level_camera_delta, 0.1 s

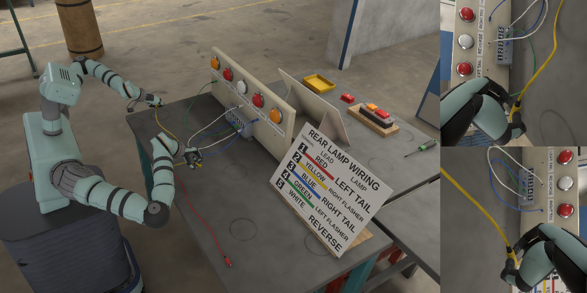R -89 985 1043, 51 81 -28, 51 -2 86, 3, tips 15 28 90, 15 48 91, 5 38 53. L -319 985 1477, 5 83 56, -100 6 0, 2, tips 14 -28 90, 15 -48 91, 6 -38 53. Base. Camera 1089, 0 65 76, 100 1 0

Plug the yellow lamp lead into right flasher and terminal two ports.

R497486522500473500497t501507497i502492496m500500500 L517486483499529497498t501493497i502507496m500500500 B500500500
